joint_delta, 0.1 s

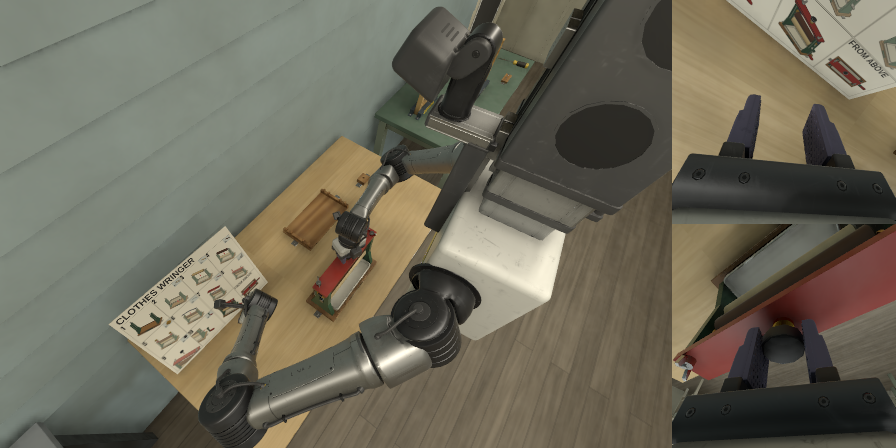R joints 43 20 -85 119 -134 99 119, 298 -7 244, -1 0 -100, -45 -90 0, 36. L joints 62 51 -108 100 30 -51 -81, 484 301 161, 42 6 -91, 30 -95 8, 44. Torso joints 668. Base. Camera 120 449 1203, 24 -48 -85, -86 -51 4

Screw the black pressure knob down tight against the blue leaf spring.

R456495548498473536763511 L500499500500500500500500 B500500500
